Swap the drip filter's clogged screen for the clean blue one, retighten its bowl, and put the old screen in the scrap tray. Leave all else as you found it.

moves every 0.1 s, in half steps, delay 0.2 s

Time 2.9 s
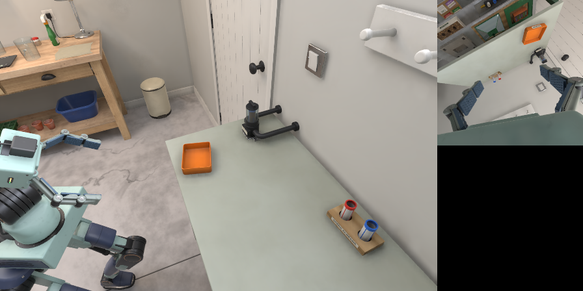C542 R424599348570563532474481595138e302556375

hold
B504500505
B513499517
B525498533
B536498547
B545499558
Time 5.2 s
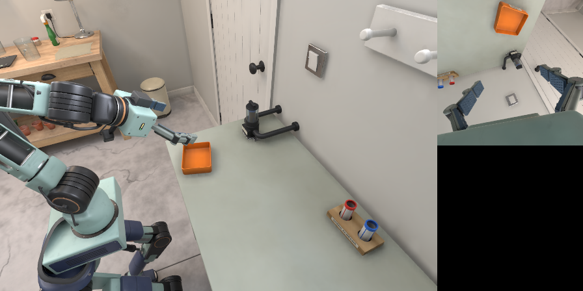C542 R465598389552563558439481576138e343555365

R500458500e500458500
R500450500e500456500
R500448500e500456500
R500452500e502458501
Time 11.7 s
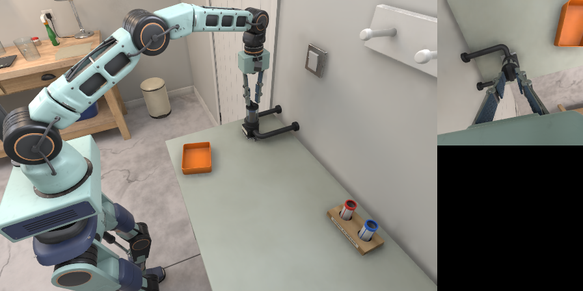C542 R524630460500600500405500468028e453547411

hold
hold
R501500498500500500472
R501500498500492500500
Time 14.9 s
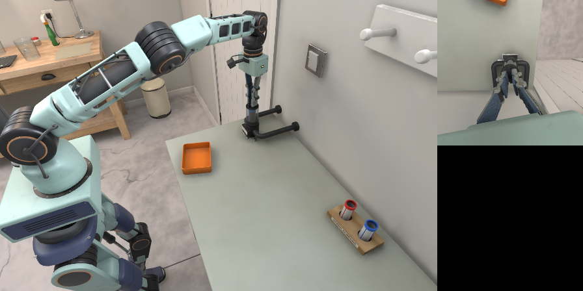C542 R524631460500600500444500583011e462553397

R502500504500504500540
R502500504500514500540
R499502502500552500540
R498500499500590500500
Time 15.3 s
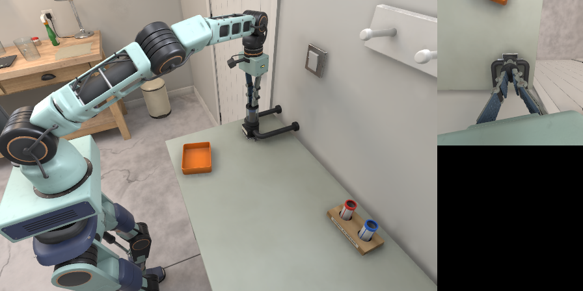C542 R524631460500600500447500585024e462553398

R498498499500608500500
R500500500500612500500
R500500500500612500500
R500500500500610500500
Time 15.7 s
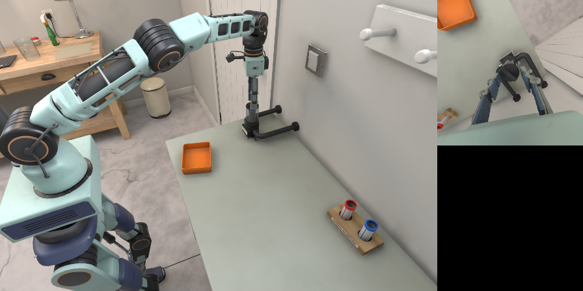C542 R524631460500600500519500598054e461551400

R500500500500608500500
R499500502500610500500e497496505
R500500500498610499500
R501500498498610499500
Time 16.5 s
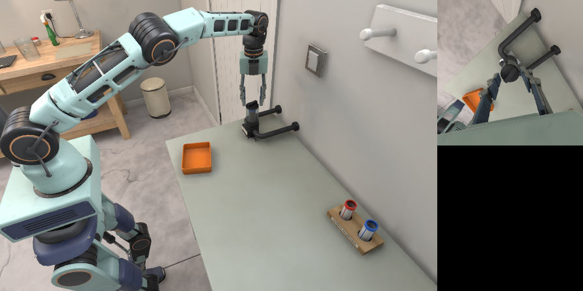C542 R524631460500600500596500471054e458549403

R498500499500610500500
R500500500498610499500
R500500500498612499500
R499500502500610500500
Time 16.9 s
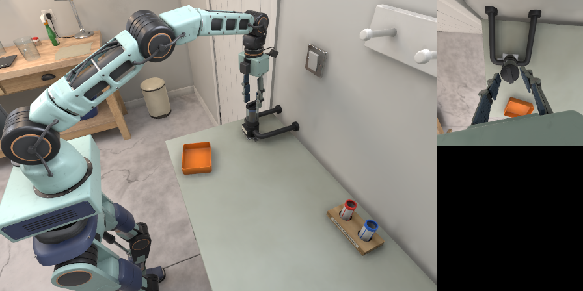C542 R524631460500600500543500410054e456548406

R500498500500608500500
R500500500500610500500
R500500500500612500500e497500505
R500500500500612500500
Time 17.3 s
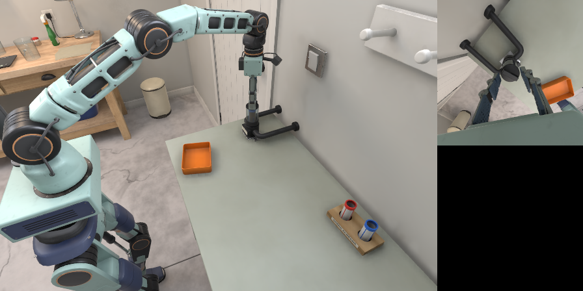C542 R524631460500600500463500407054e454547409

R501500498498610499500
R500500500498610499500
R499500502500610500500
R500500500500610500500
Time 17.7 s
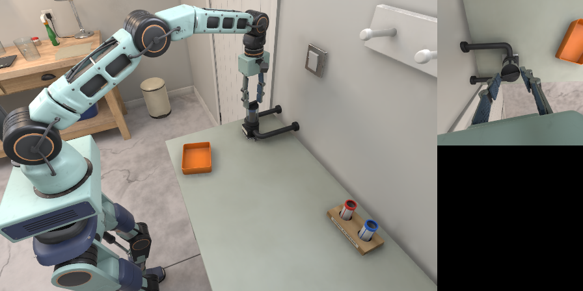C542 R524631460500600500406500465054e453547411

R500500500498610499500
R500500500498604499500
R500500500501578498500
R501500498501548498500
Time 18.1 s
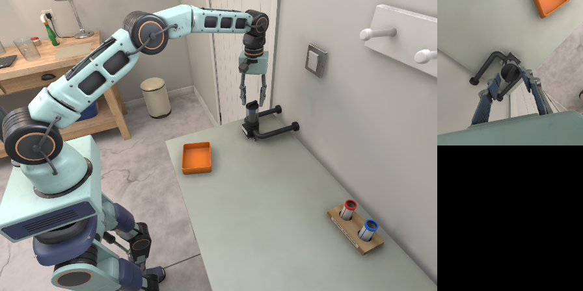C542 R524631460500600500410500544054e451548413

R501500498500532500500
R500502500499530502500
R499500502500532500500
R500500500500532500500
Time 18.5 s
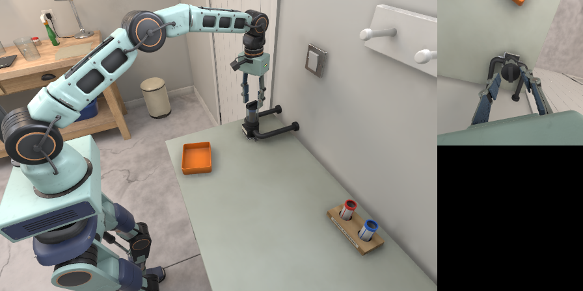C542 R524631460500600500429500570054e450547414

R501500498500528500500e485508526
R500500500500516500500
hold
hold
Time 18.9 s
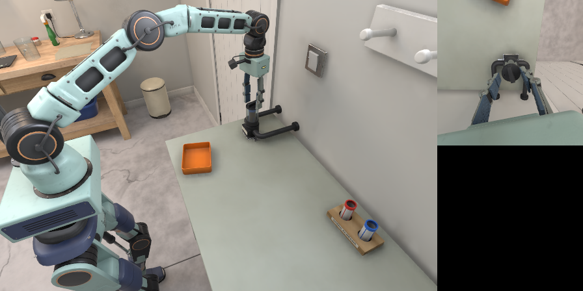C542 R524631460500600500443500582054e448548418

hold
R500502500500500500460
R500500500500492500460
R500500500500452500460
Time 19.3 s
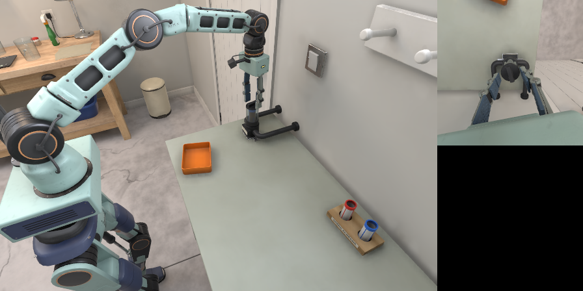C542 R524631460500600500444500583054e448548418

R500500500500412500460
R500500500500394500465
R501498498500390500500
R503498499500390500500
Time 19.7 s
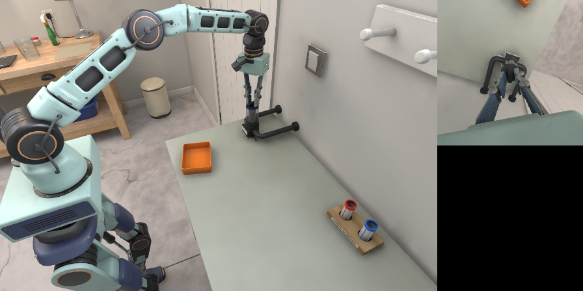C542 R524631460500600500409500541012e449548416

R503498499500390500500
R503498499500388500500
R503498499502390501500
R503498499502388501500
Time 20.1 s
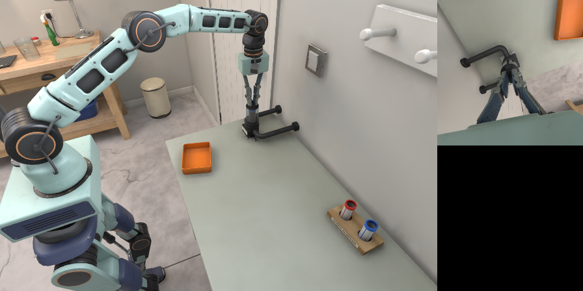C542 R524631460500600500408500460011e450547414

R503498499502390501500
R503498499502390501500
R503498499502390501500
R503498499502388501500
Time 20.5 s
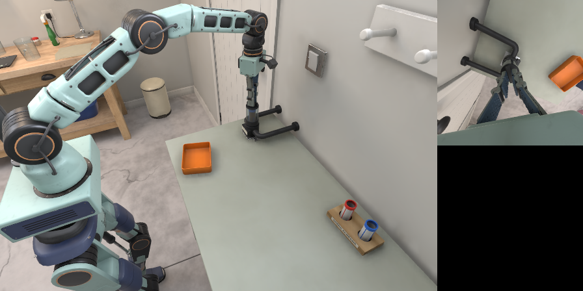C542 R523630460500600500468500405011e452546411

R504498500501388503500
R504498500501390503500
R504498500502390501500
R503498502502388501500
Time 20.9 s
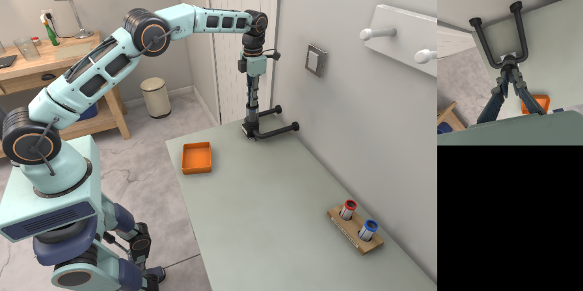C542 R524630460500600500549500413011e454547409

R503498502500388500500
R503498502502388501500
R502498501502390501500
R502498501502390501500
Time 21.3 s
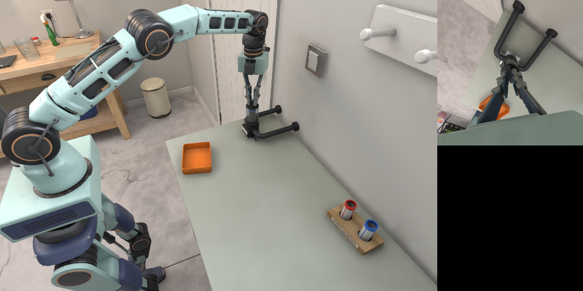C542 R524630460500600500598500479011e456547406

R502498501502388501500
R501498503502388501500
R501498503502388501500
R501498503502388501500
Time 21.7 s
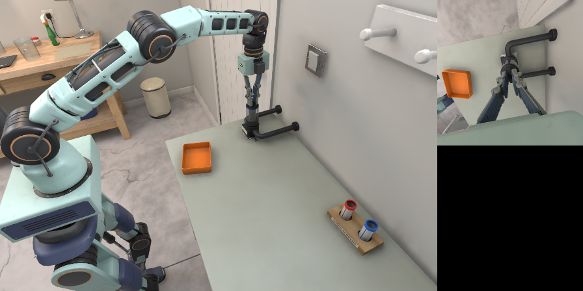C542 R524630460500600499581500558011e457548404

R501498503502390501500
R501498503502390501500
R499498502501388503500
R499498502501390503500
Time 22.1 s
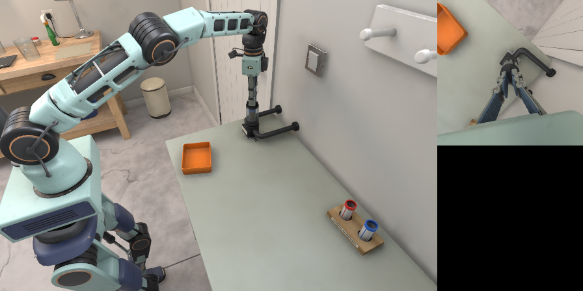C542 R524630460501600499511500599011e459549402

R500498500501396503500
R500498500501434503500
R500498500501478503500
hold
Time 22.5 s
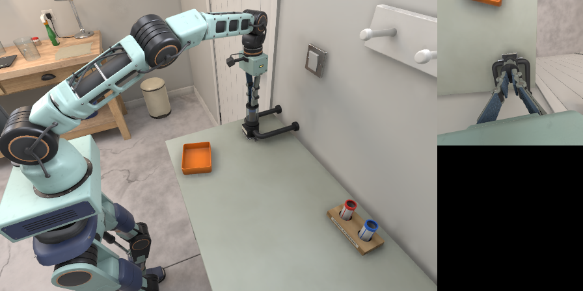C542 R524630460501600500445501584011e460550400

hold
R500498500500504500540
R500498500500514500540
R500500500500552500540
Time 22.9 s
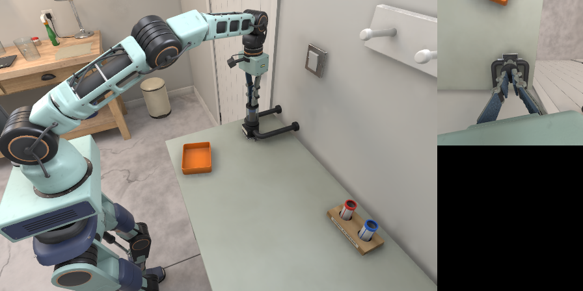C542 R524630460501600500444500583011e460550400

R499502502499590502536
R499500502499608502500
R500500500500612500500
R501500498500610500500
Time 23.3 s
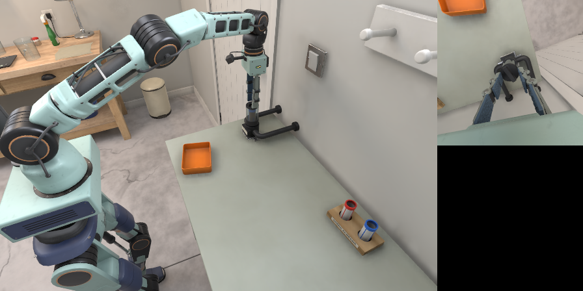C542 R524630460500600500499500600054e459550402

R500500500500608500500
R500500500498610499500
R498500499498612499500
R498500499500610500500
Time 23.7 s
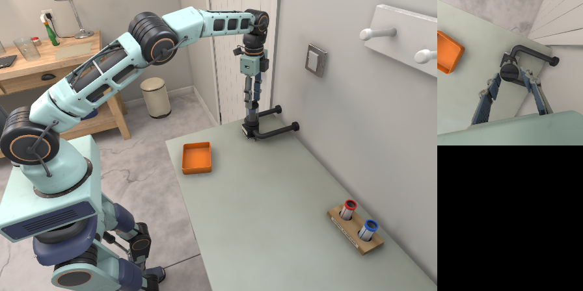C542 R524630460500600500573500569054e457548404

R501500498500610500500
R500500500500610500500
R499500502498610499500
R500500500498610499500
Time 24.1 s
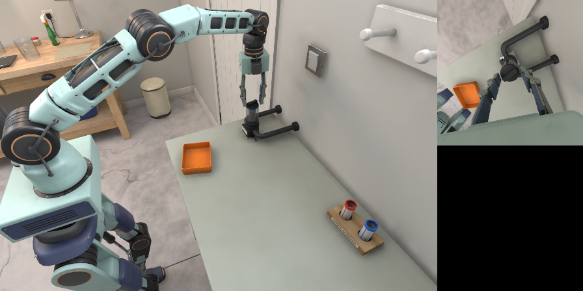C542 R524630460500600501600500491054e455547406

R500500500500612500500
R501500498500610500500
R500500500500610500500
R500500500500610500500
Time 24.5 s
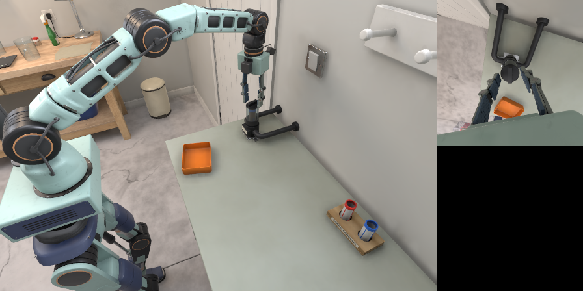C542 R524630460500600500561500421054e453547409

R500500500500608500500
R500500500500610500500
R500500500500610500500
R500500500500612500500
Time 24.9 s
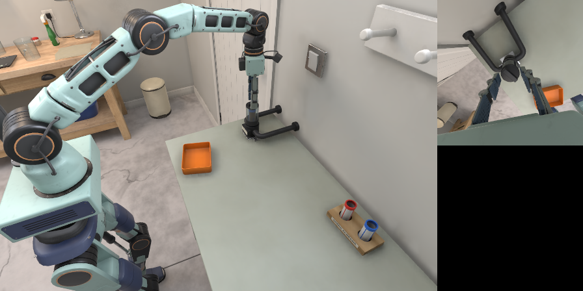C542 R524630460500600500483500401054e452547411

R500500500498610499500
R500500500498610499500
R500500500500610500500
R501500498500612500500
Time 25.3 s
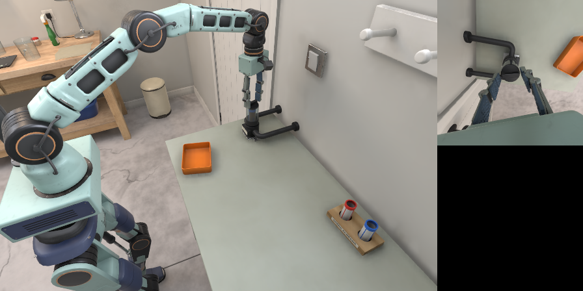C542 R524630460500600500416500446054e450547414

R500500500500610500500
R500500500500610500500
R500500500500610500500
R500500500498610499500
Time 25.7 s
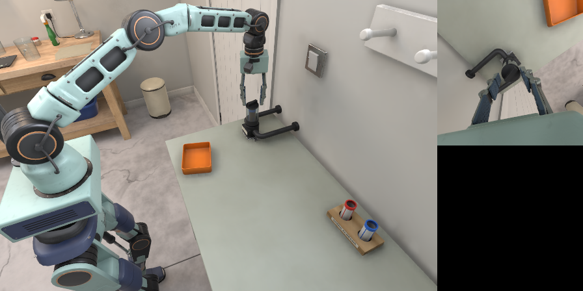C542 R524630460500600500404500527054e448548417

R500500500498602499500
R499500502500562500500
R500500500500524500500
hold
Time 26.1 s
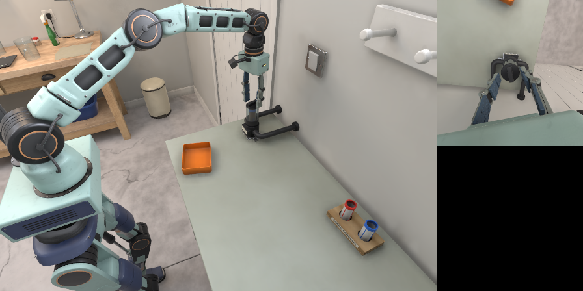C542 R524630460500600500443500582054e447548419

hold
R500500500500498500460
R500500500500490500460
R500500500500452500460
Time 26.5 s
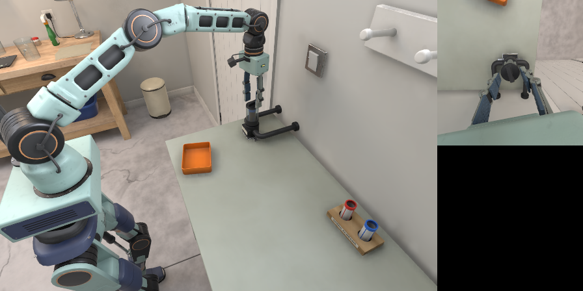C542 R524630460500600500444500583052e447548419

R500500500500412500460
R501500498500394500471
R501498498500390500500
R501498498502390501500
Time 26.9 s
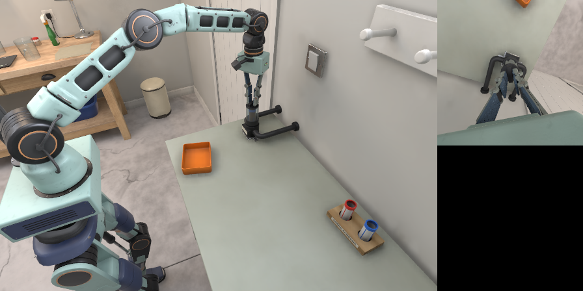C542 R524630460500600500409500541011e448548417

R503498499502390501500
R503498499500388500500
R503498499500388500500
R503498499502390501500
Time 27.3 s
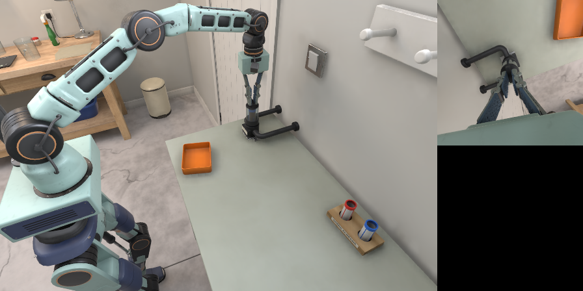C542 R524630460500600500409500459011e450547415

R503498499502390501500
R503498499502390501500
R503498499502388501500
R504498500502388501500
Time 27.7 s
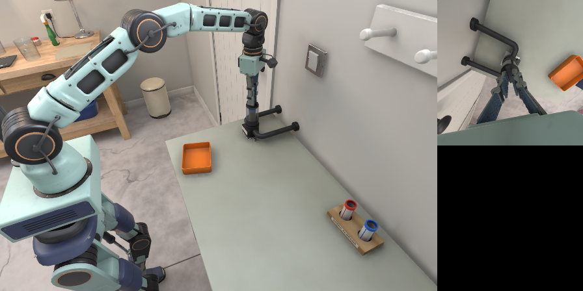C542 R523630460500600500468500405011e451546412

R504498500502390501500
R504498500501390503500
R504498500501390503500
R503500502500390500500
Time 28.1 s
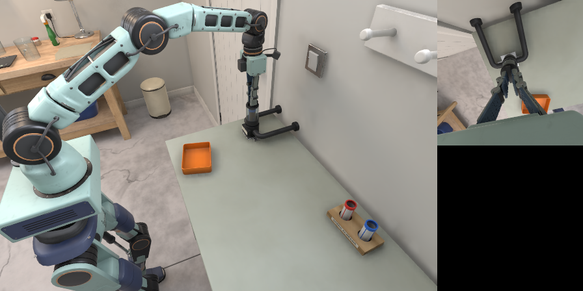C542 R523630460500600500550500414011e453546409

R503500502500388500500
R503500502502390501500
R503500502502390501500
R503500502502388501500
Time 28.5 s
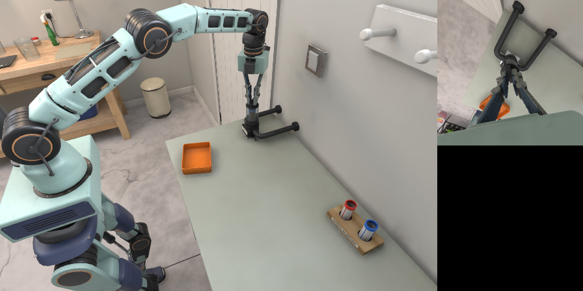C542 R524629460500600500598500479011e455547407

R501500503502388501500
R501500503502390501500
R501500503502388501500
R501500503502388501500
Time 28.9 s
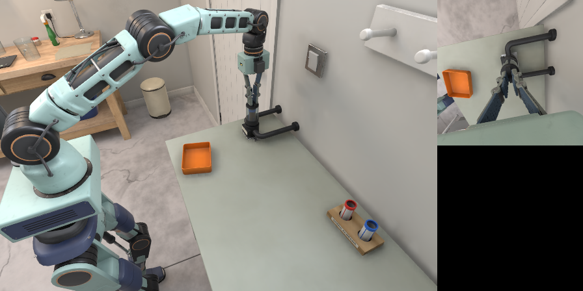C542 R524629460500600500582500558011e457548405

R501500503502390501500
R501500503501390503500
R499500502501388503500
R499500502502390501500
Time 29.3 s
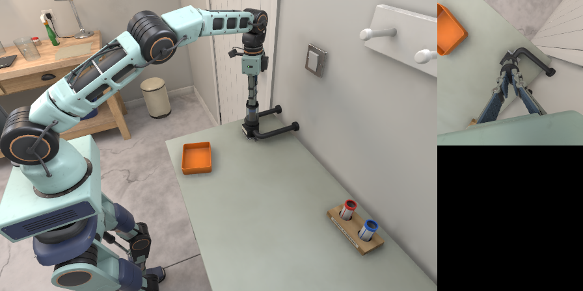C542 R524629460501600499511501599011e458549403

R499500502501396503500
R500500500501436503500
R500500500
hold
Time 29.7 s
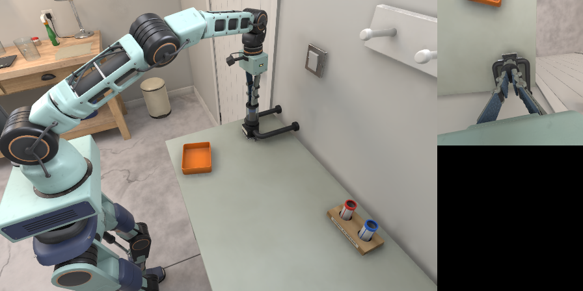C542 R524629460501600500445501584011e459549401

hold
R500500500500504500540
R500500500500514500540
R500500500501548503540
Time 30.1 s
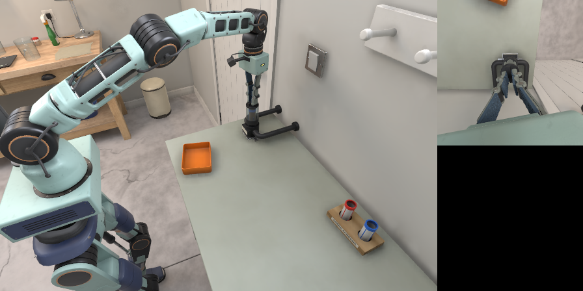C542 R524629460501600500445500583014e459549401

R499500502499584502500
R500500500500600500500
R498500499500602500500
R499500497500604500500e496496502
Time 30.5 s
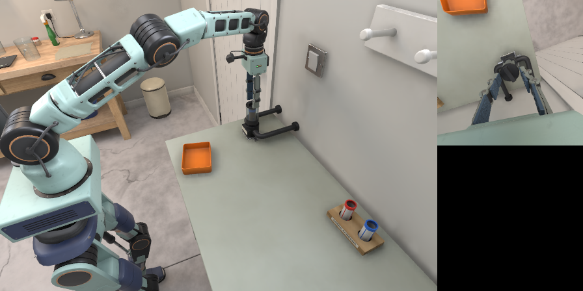C542 R524629460500600500495500600054e459549402

R502500501498604499500
R500500500498604499500
R500500500500604500500
R500500500500602500500
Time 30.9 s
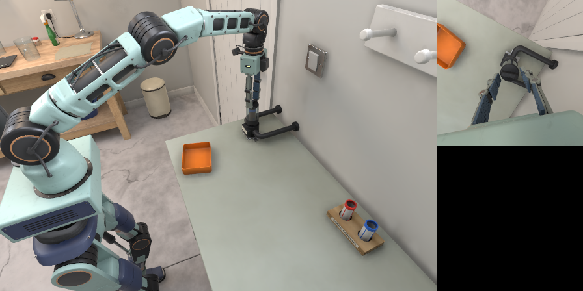C542 R524629460500600500566500575054e457548404

R500500500500604500500
R500500500500604500500
R500500500498602499500
R500500500498604499500
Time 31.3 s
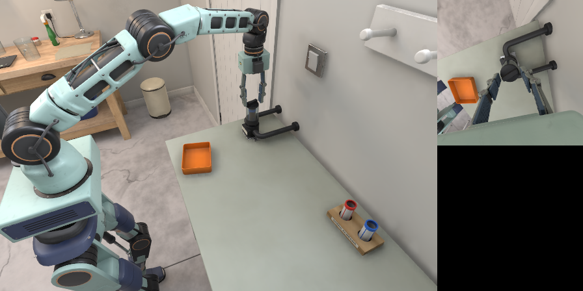C542 R524629460500600500600500507054e456547406

R500500500500602500500
R500500500500602500500
R500500500500596500500
R500500500500560500500
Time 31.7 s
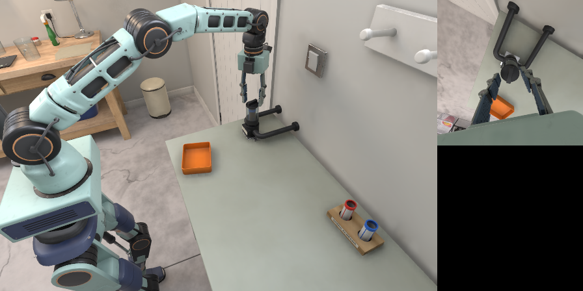C542 R524629460500600500576500435054e454547408

R501500498500520500500
hold
hold
R500500500500500500460
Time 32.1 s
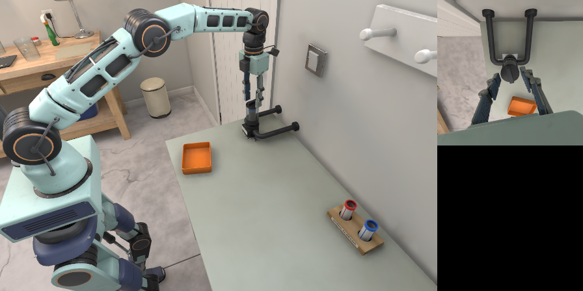C542 R524629460500600500556500417054e453547409

R500500500500492500460
R500498500500456500460
R500498500500416500460
R500498500500400500463
R500498500500396500500
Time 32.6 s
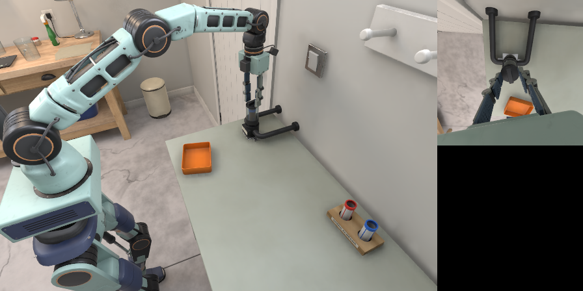C542 R524629460500600500573500432030e454547408

R502498501500398500500
R502496501502396501500
R502496501502394501500
R502496501500402500500
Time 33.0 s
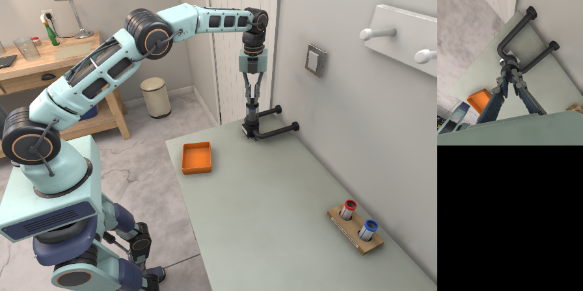C542 R524629460500600500600500503011e456547406

R503496499500442500500
R500498500500480500500
R500498500501496498500
hold
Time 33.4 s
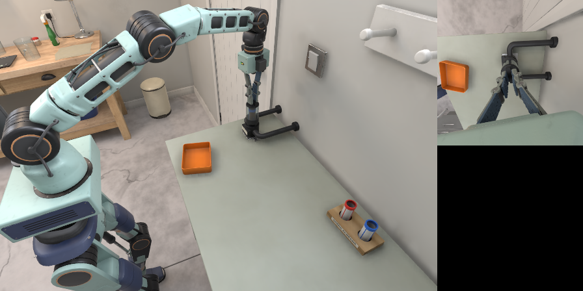C542 R524628460500600500583501556011e457548405

R500500500
R500500500500498500500
R500498500500484500500
R500494500500470500500
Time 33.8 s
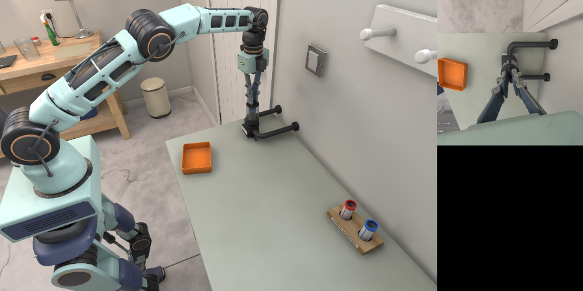C542 R524628460500600500583500556011e456547405

R500488500500466500500
R500482500500466500500
R500468500500478500500
R500450500
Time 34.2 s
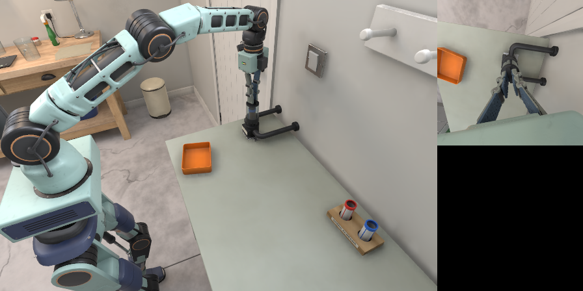C542 R524626460500600500569500572011e456547404

R500430500
R496420495
R484436468
R470466436499502502500
